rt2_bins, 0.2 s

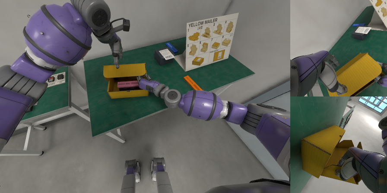R 538 -30 903, 99 3 -14, -3 100 0, 0, tips 16 42 122, 20 55 125, 4 55 124, -13 53 122. L 533 92 1015, -18 3 -98, -98 3 18, 67, tips 15 -6 124, 21 -88 125, 4 -88 125, -13 -88 121. Base. Head -4 59. Camera 147 -6 1316, 51 -3 -86, -7 -100 0

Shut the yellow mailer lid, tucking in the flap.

0 128 128 128 128 128 128 255 128 128 128 128 128 128 128 128 128 128 128 128 130 121 114 126 140 135 91 128 125 128 128 129 128 128 128 128 128 130 128 128 128 128 128 128
